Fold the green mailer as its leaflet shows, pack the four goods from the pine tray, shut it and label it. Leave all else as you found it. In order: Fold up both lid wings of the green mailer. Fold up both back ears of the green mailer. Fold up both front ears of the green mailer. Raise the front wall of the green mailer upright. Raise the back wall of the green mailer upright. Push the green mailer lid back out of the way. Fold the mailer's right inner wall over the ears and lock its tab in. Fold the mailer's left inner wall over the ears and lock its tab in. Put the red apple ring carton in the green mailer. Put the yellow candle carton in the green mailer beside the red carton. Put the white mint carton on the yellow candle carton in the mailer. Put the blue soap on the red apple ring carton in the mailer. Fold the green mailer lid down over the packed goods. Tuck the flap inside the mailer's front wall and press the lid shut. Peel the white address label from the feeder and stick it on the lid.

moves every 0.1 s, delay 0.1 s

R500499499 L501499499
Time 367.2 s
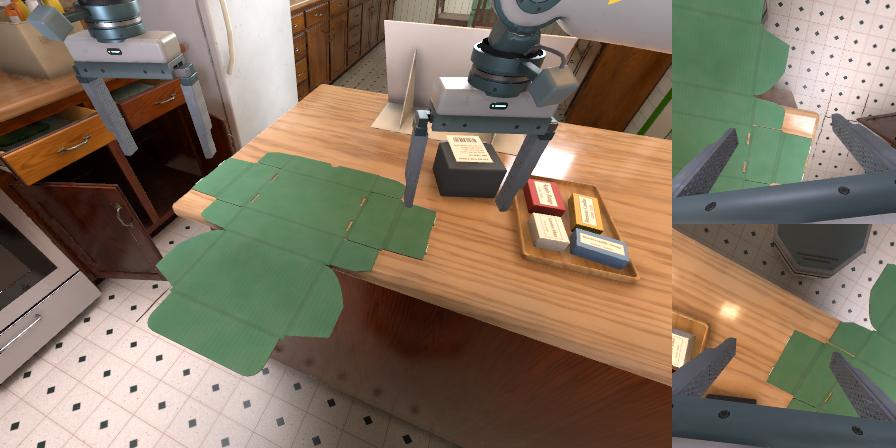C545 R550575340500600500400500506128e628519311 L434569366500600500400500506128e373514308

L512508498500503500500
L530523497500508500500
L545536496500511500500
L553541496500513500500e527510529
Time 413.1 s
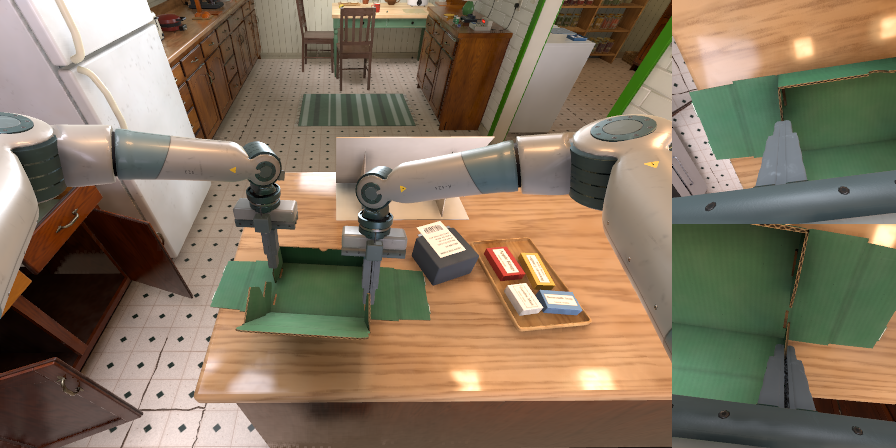C545 R523652346497592460600500493002e593556335 L466649368499599485600501494000e399553336

R501506511481500501500
R502508512481500502500
R502511513483500502500
R501515511489500501500
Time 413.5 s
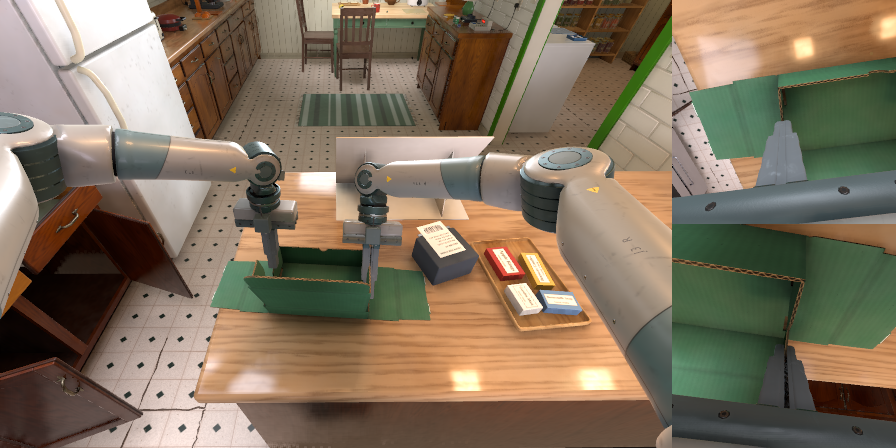C545 R523654349495576436600501493002e581569336 L466649368499599485600501494000e399553336

R501518509
R501517506502500500500
hold
hold
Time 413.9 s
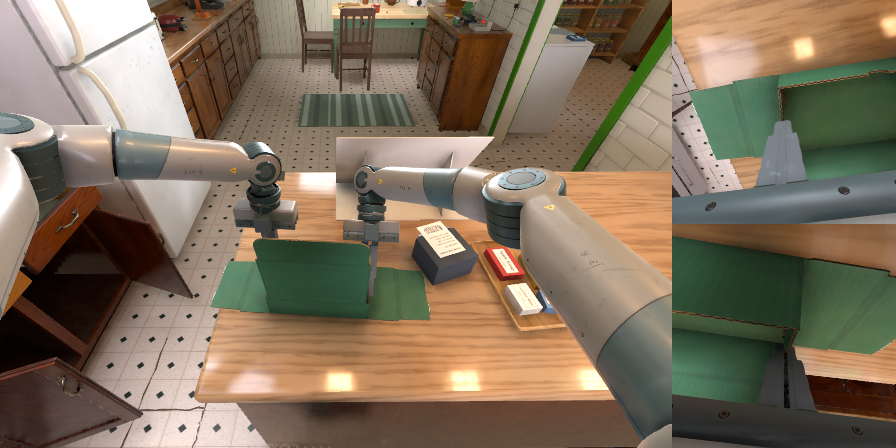C545 R523656352495572431600500493002e574574336 L466649368499599485600501494000e399553336

hold
hold
L500506497
L501501499
L501501497
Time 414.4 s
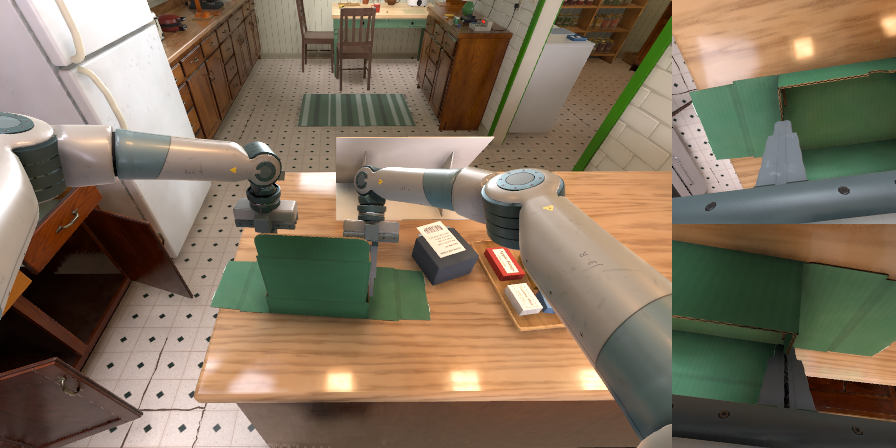C545 R523656352495572431600500493002e574574336 L466648368498599485600501494000e400553336

L500502494
L500504490498500500500
L499506488497500500500
L499505490497500500500
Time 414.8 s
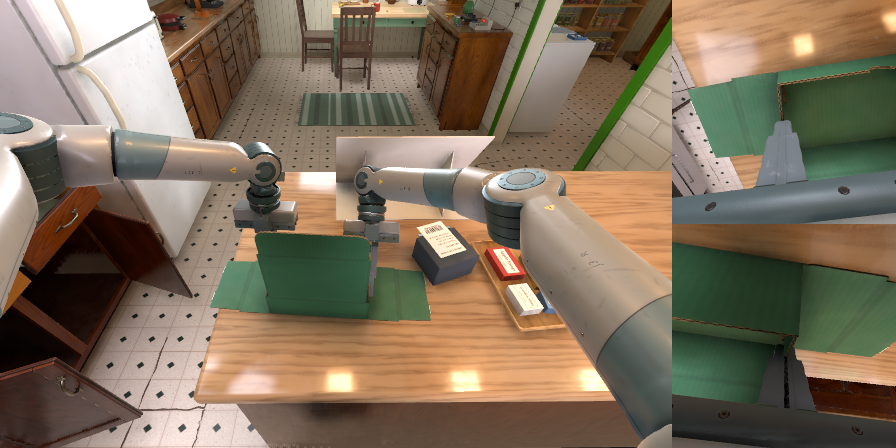C545 R523657351495572431600500493002e575574336 L466649365498598483600500494000e399553335

L500506492497500501500
L503506495
L505506497
L505505498
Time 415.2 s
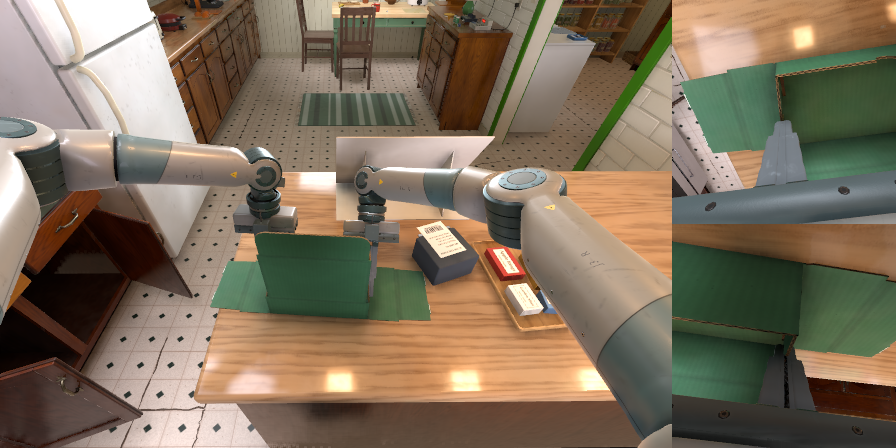C545 R523657352495573431600500494002e575574336 L466651363498598480600501494000e400554336

hold
hold
hold
R500507498503500500540
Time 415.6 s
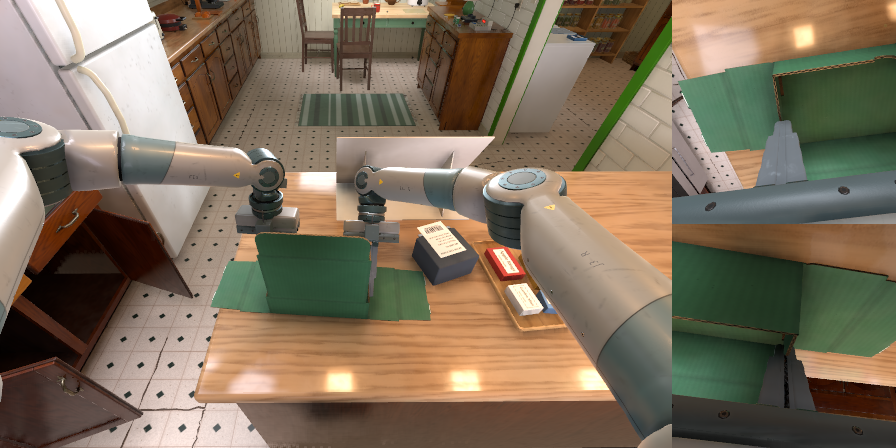C545 R523657352495573431600500494002e575574336 L467651363497598480600501494000e401555336

hold
L502504499500500499500
R501499500
R501499500502500500500
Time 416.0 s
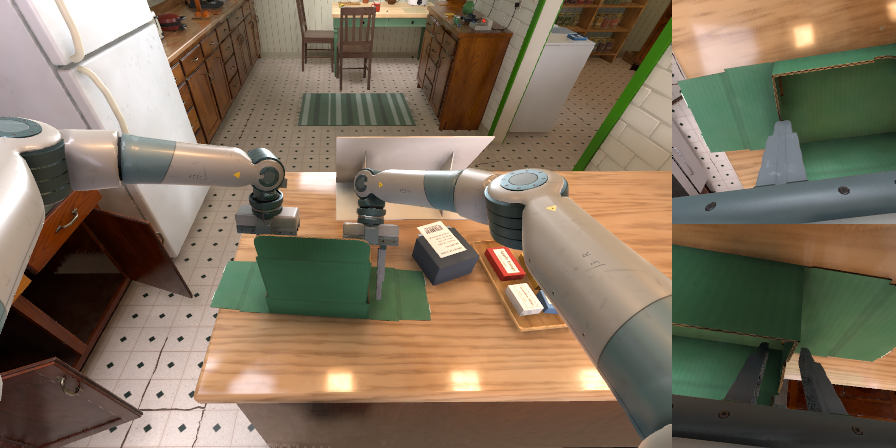C545 R523658351496574433600500494042e576574336 L467651363498598479600501494000e400555336

R502501505508500500500
R502502511515500499500
R502503514520500499500
R502504514522500499500
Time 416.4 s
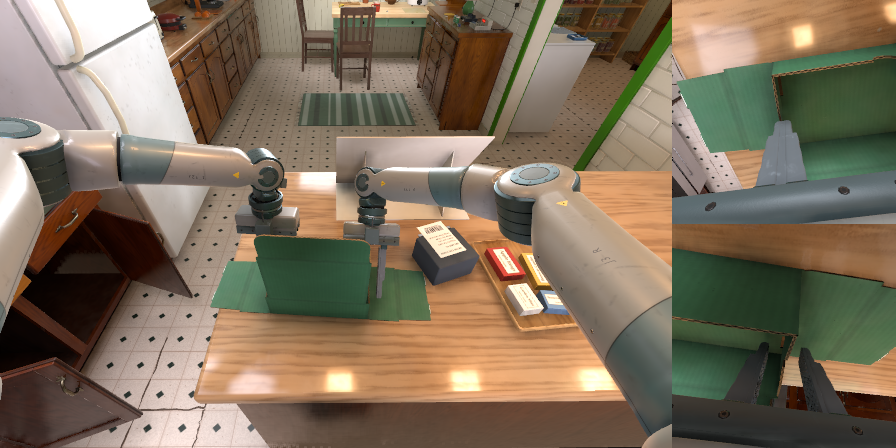C545 R523659354496582442600500494042e581568336 L467651363498598479600501494000e400555336

R502506513522500499500e519476500
R501507511521500499500
R500506506514500500500
hold
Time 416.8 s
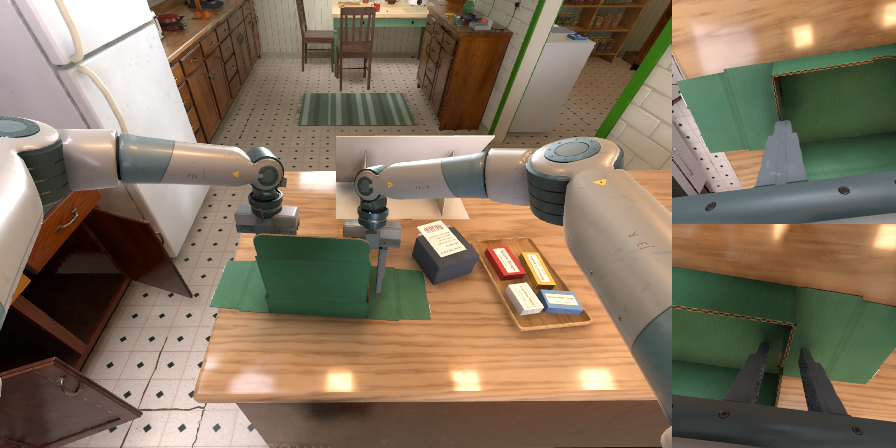C545 R524660358498594466600500494042e588559336 L467650363498598480600501494000e400554336

hold
R501500500500500500500
hold
R500500499500500500460
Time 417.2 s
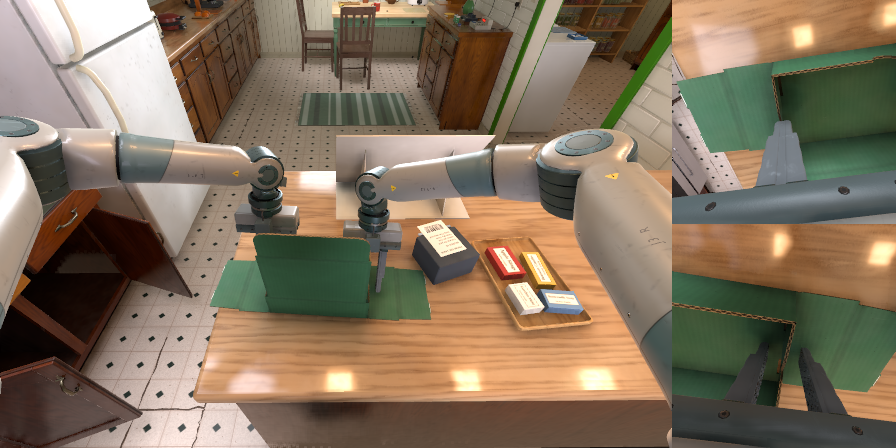C545 R524661359497595469600501494042e588559336 L467650363498598479600501494000e400554336

R500500499500500500460
R500500499500500500460
hold
hold
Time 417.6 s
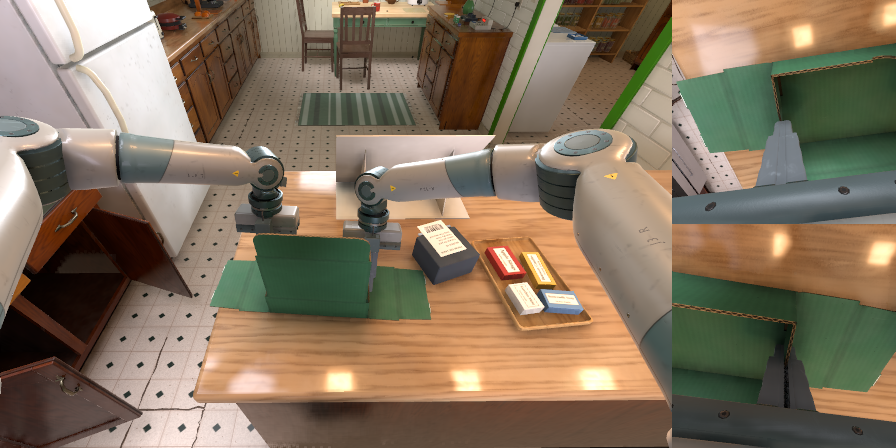C545 R524661359498595469600500494002e588559336 L467650363498598480600501494000e400554336

R500506499
R500511498 L500501500500501500500
R500512498 L501483504500506499500
Re497510500 L502462509500512497500e502479501
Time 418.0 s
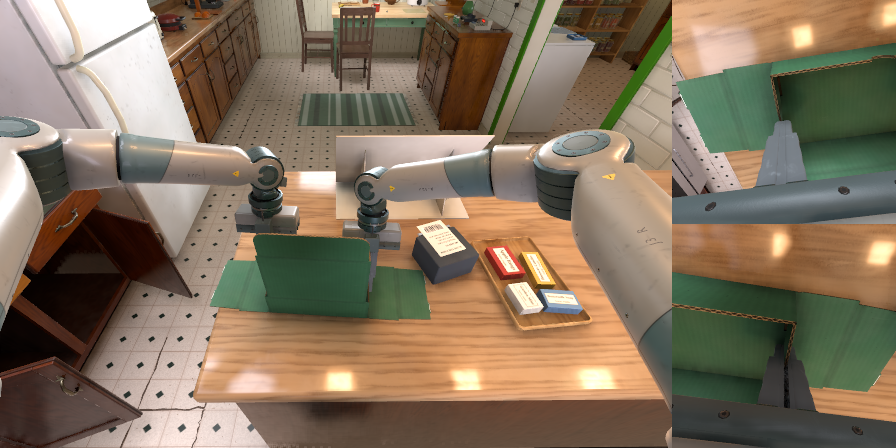C545 R524661360498595469600500494002e587559336 L467649364498598480600501491000e400554336

L505449511501517497500
L506449508502520497500
L509456503503521498500
L510461501504521498500
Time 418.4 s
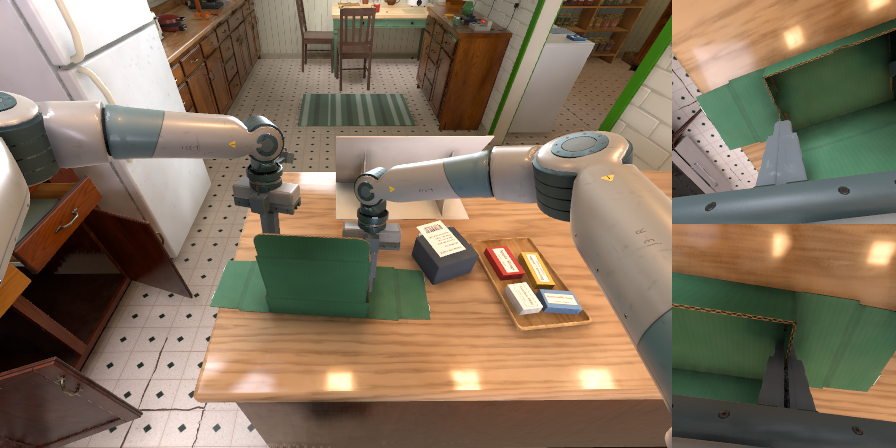C545 R524662360498595469600500494002e587560336 L469631367497598483595497468000e400544336

L511466498504520498500
L511467498504520498500
L510468498504520498500
L510468499505520498500
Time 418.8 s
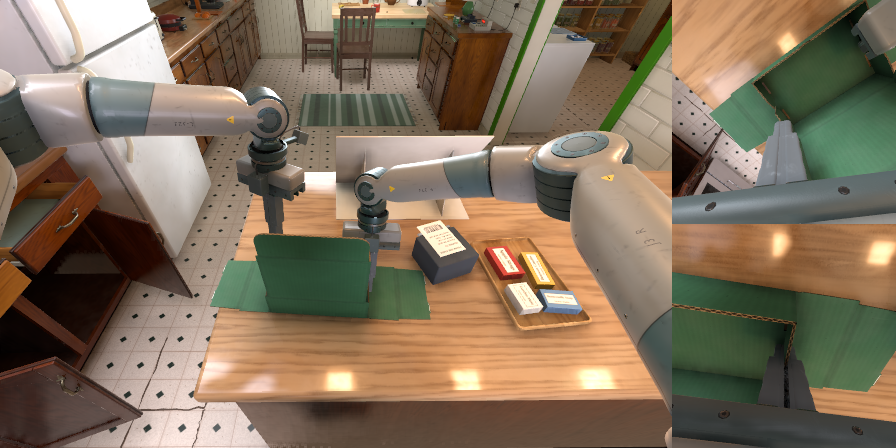C545 R524661360498595469600500494002e587560336 L473619366496599489583497444000e401537336

L510468498505521498500
L511468498505521498500
L511468498504520498500
L511468497504520498500e503482497
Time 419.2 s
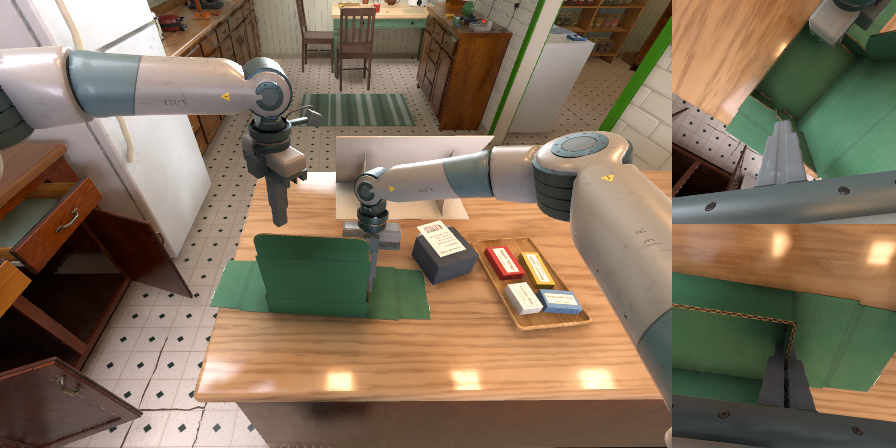C545 R524661360498595469600500494002e587560337 L477607365497600497565500424000e401531335

L511469496504520499500
L512471494505520499500
L513475491505520499500
L514478488505520499500
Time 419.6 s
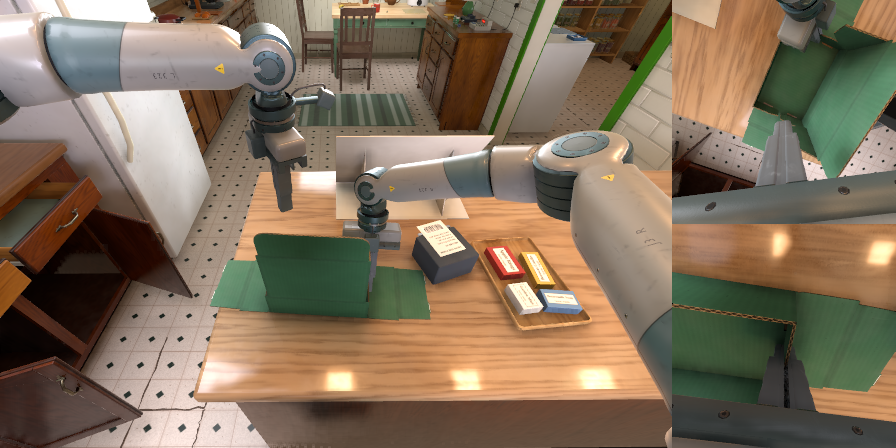C545 R524661360498595469600500494002e587559337 L481596363498600504544504410000e402525333

L515481484504520500500
L517483480505521501500
L517487477505521502500
L517489475505520502500
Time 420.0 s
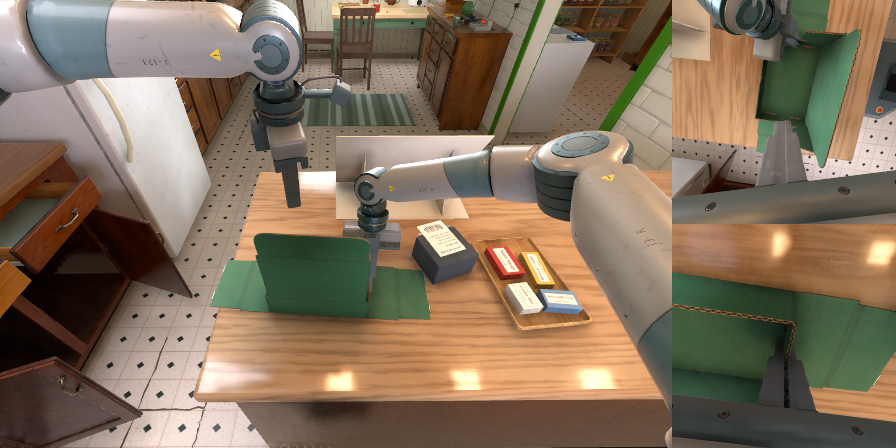C545 R524661360498595469600500494002e587559336 L487589356499599511518511402000e404520333

L514494470503520502500e508491500
L510500467502519502500e505493500
L505502475500513501500
hold
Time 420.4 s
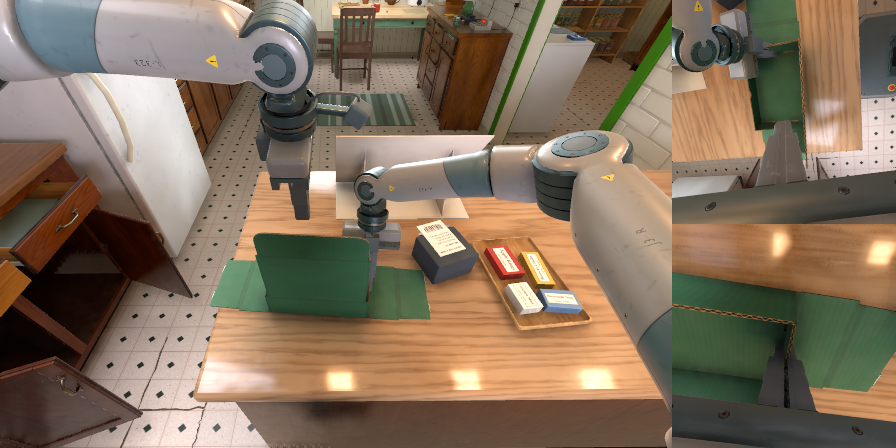C545 R523661360498595469600500494002e587560337 L491588345500599515495515401000e406517333

L500500497499502500500
hold
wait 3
L500501501
L500501502
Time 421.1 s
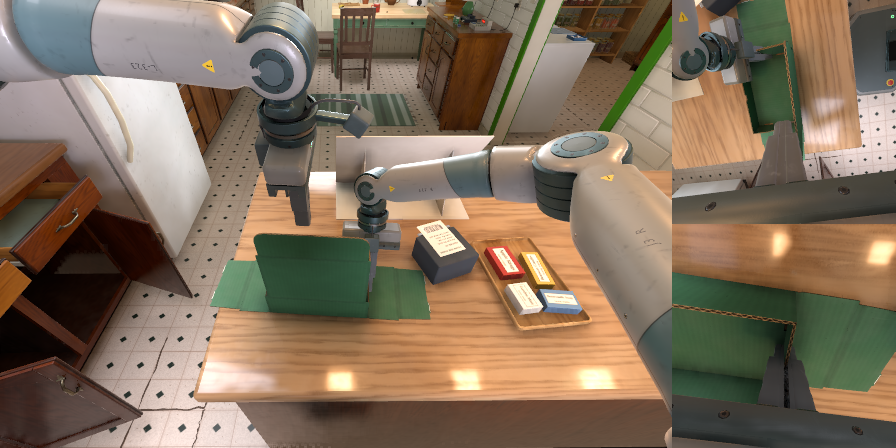C545 R524661360498595469600500494002e587560337 L491588345500599514493514401000e406518333

hold
hold
hold
L499501497500500500516
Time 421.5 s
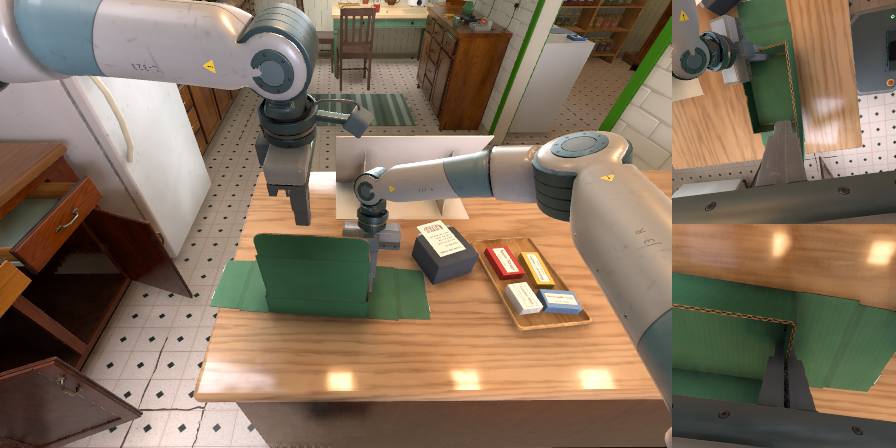C545 R524661360498595469600500494002e587560337 L491589345500599514494514401000e406518333

L499503493
L498505491
L498507491500500499500
L499519494498500499500
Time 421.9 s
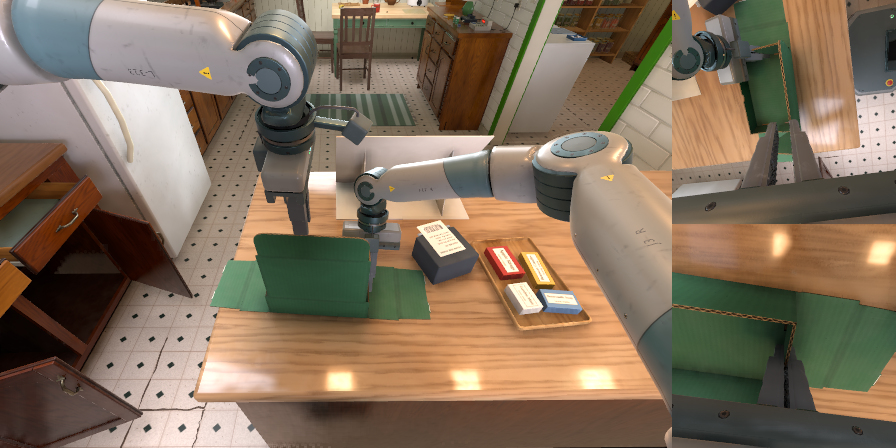C545 R523661360498595469600500494002e587560337 L490590342501599514493514401016e405518333

L500531498496500500500
L500541499494500500500
R501512498 L500541497494500500500
L499532481494500500500e501519505
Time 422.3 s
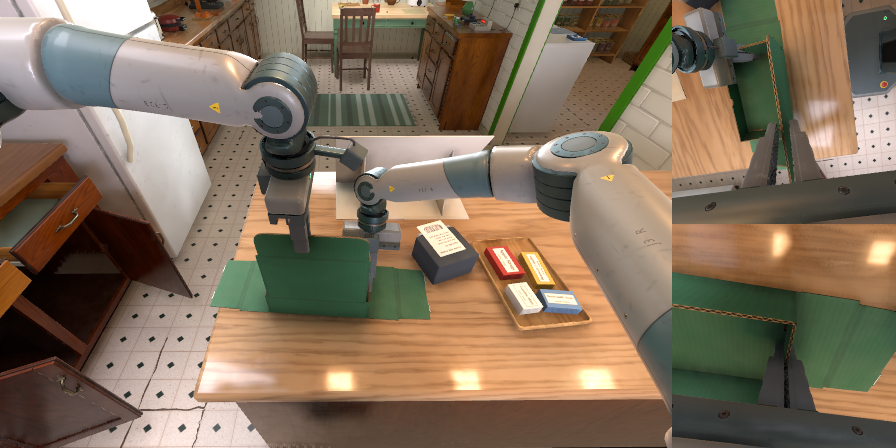C545 R523661360498595469600500494002e587560336 L490603341501600508494508401016e405528336

L498522464493500501500e502510503
L497519453492500501500
L497521451491500501500
L497527454490500500500
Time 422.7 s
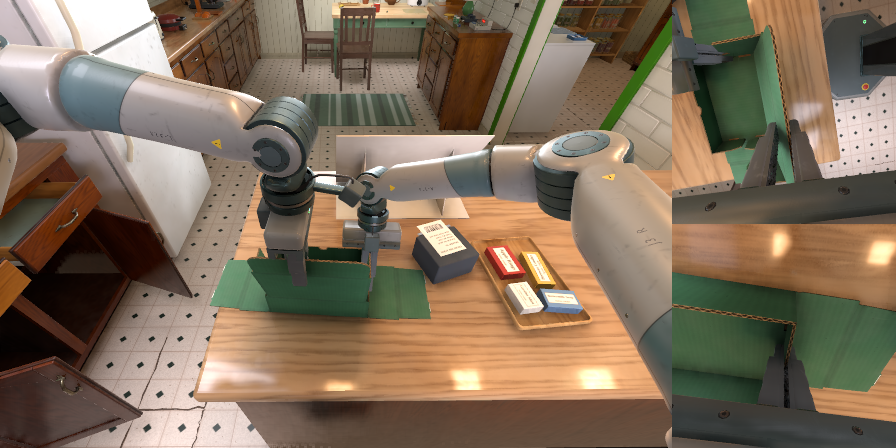C545 R524661360498595469600500494002e587559337 L489611327500600500494499400017e406531337

L498533457490500501500
L498540462489500501500
L498545467488500501500e505537506
L499549475487500501500e502540505
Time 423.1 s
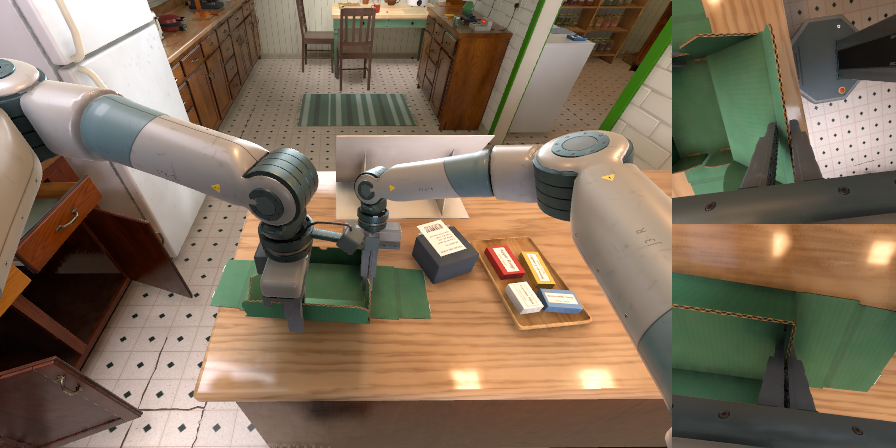C545 R524661360498595469600500494002e587559337 L488623312499599487494487401017e408542340

L499552482487500501500
L499553489487500501500
L500554495488500501500
L500553502489500501500
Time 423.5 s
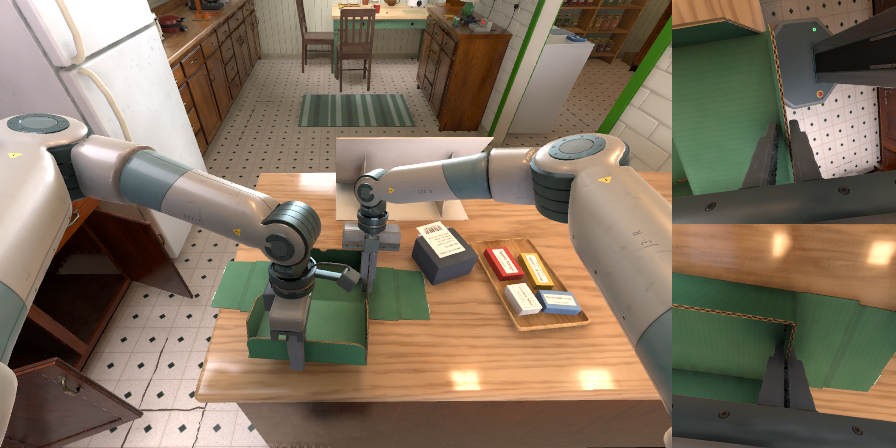C545 R524662360498595469600500494002e587560337 L488643306498596472494471404016e408559340

L500545507491500500500
L500513506498500500500
L500476503506500500500e499477503
L500452502512500499500
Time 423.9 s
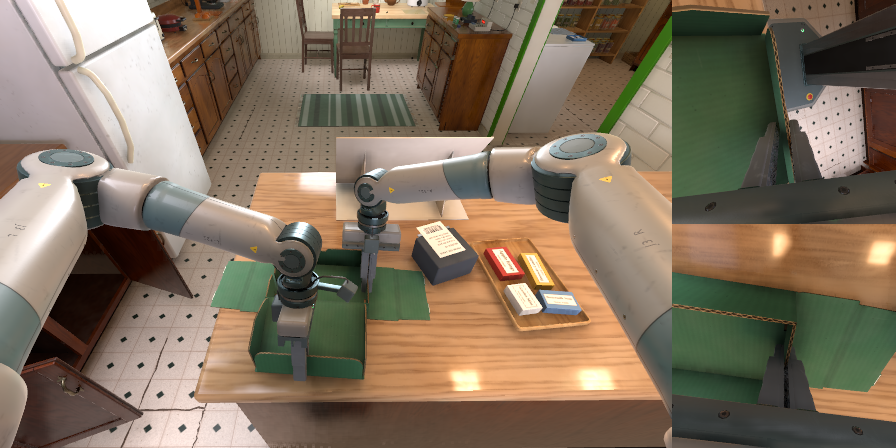C545 R524662360498595469600500494002e587560336 L488649307498594467494467406016e408564339

L501444503515500499500
L501443509516500499500
L501444515516500499500
L501444516513500499500e501450495
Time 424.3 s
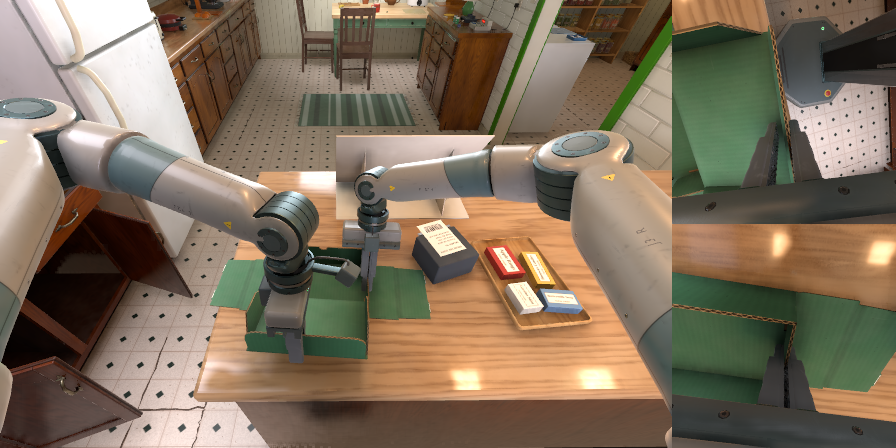C545 R524661360498595469600500494002e587559337 L488628309500599486493486401016e408546340

L501444512509500500500e500449493
L501443508506500500500e498453491
L501446505504500500500e497460490
L500463503
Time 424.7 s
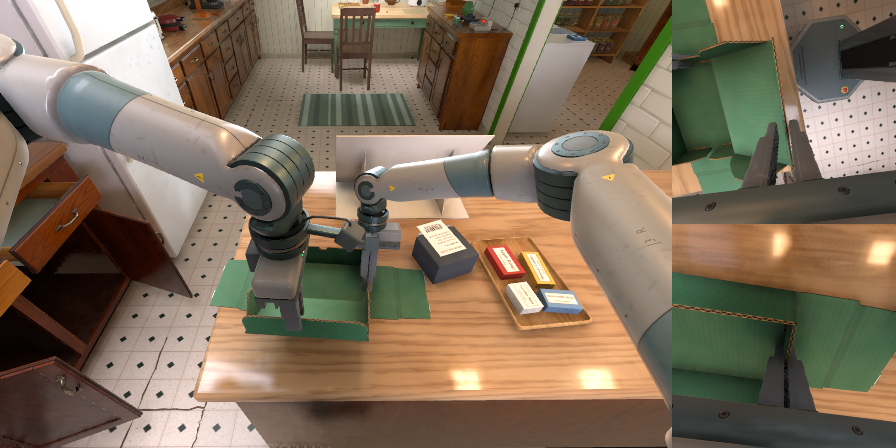C545 R524661360498595469600500494002e587559337 L488608313500600497494497400016e407528337

L501483501
hold
hold
L500500500
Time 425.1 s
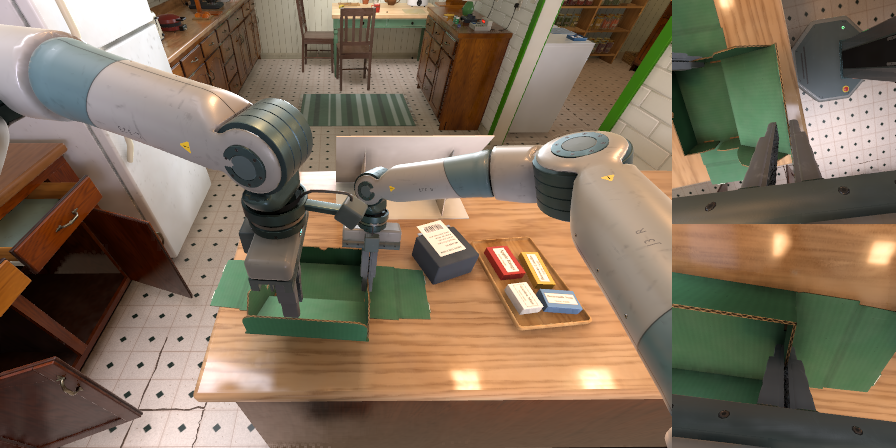C545 R524661360498595469600500494002e587560337 L488603313500600497494497400016e407525336

L497500502500499500540
L481500512500492500540
L463501523500484501532
L450502530500479501500
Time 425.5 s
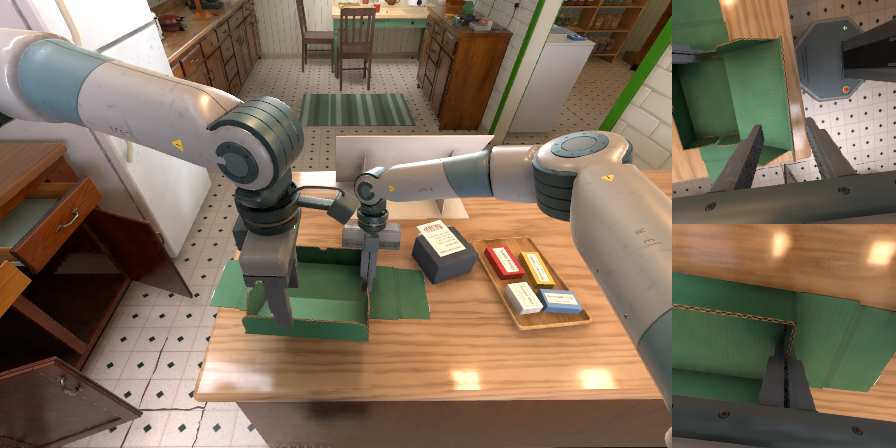C545 R523661360498595469600500494002e587560337 L482603317500600497503497400060e399526333

L447502531500478501500e443509469
L447502532500478501500e447509467
L449501532500479501500e453509467
L451504532500479501500e459511469
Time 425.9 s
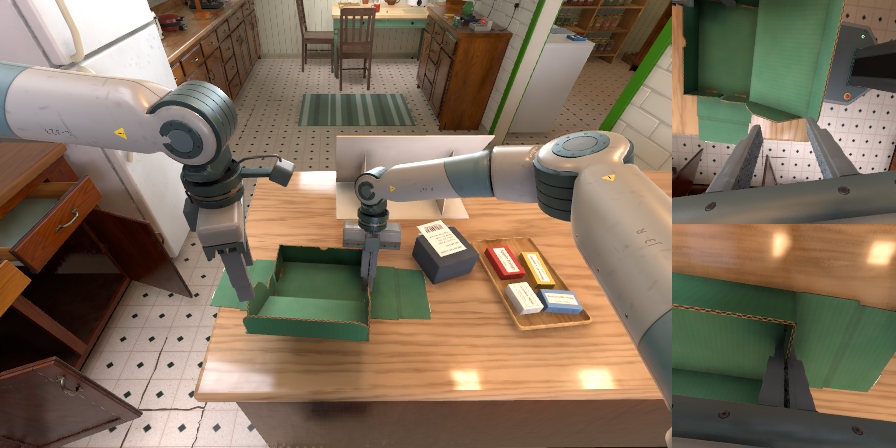C545 R524661360498595469600500493002e588560337 L463604329500600496530496405060e379530321

L454507531501478501500
L459513529501478501500
L464518528501478502500
L470524527501478502500
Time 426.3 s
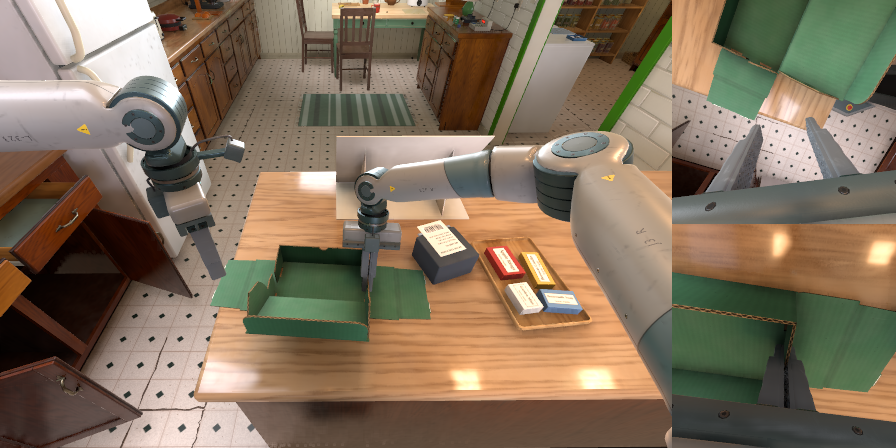C545 R524661360498595469600500493002e588560337 L447608339501600497556497417060e368535311

L474528527501478501500
L478532526501478501500
L479534525501478501500
L481534525502479501500e497515499
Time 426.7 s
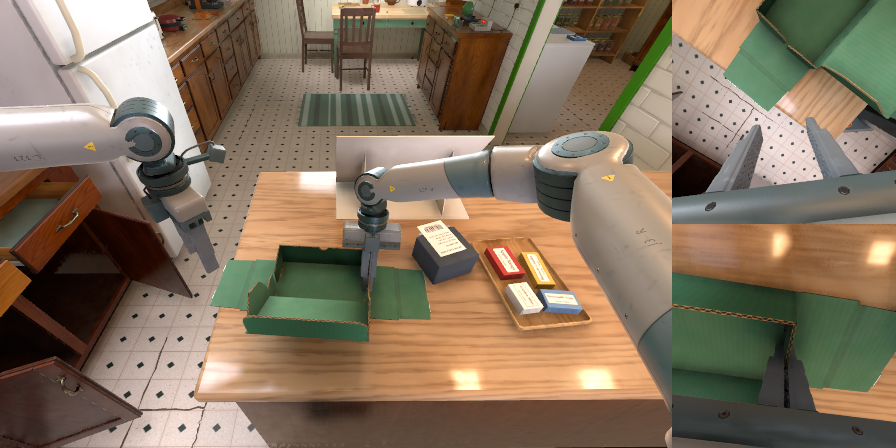C545 R524661360498595469600500493002e588560337 L438620349500600497577498436060e365542309

L481535525502479501500e497513499
L481535525502478500500
L481535525501478500500
L481535525501478501500
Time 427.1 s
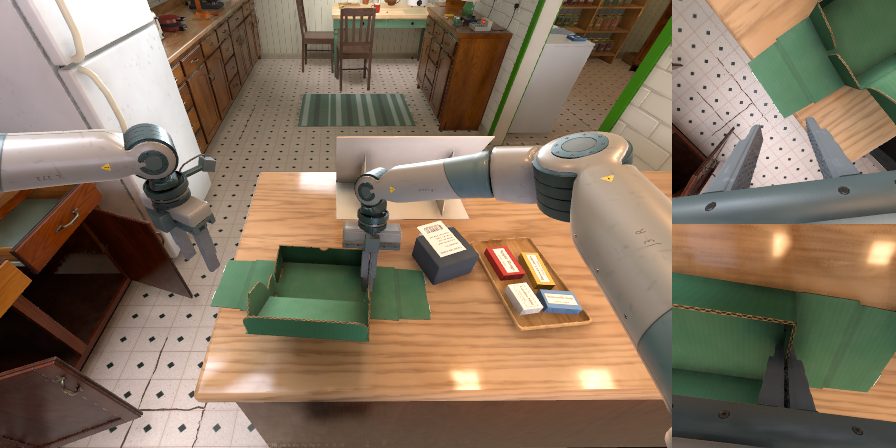C545 R524662360498595469600500493002e588560336 L430633358501600498592499460060e364548309

L481535525501479501500
L480539524502479501500
L480544522502481500500
L481547517502486500500e505520505
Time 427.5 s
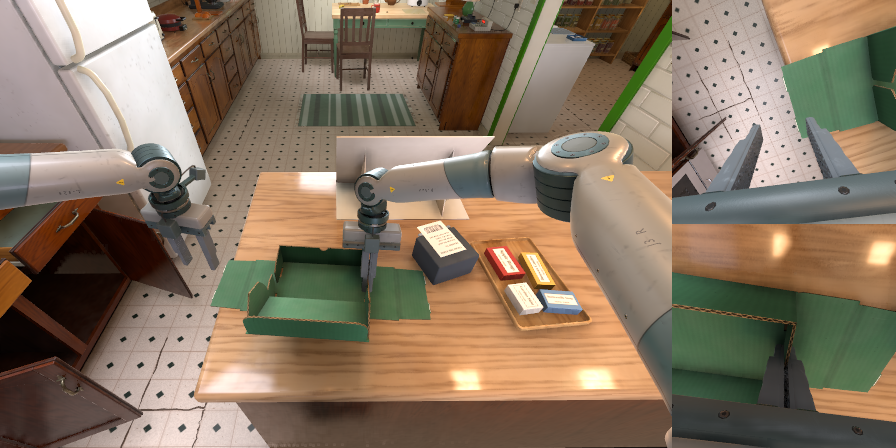C545 R524662360498595469600500493002e588560336 L422648367500600499599500485060e365555310

L484545511501491500500e506518506
L491530506
L497514502
L500502501
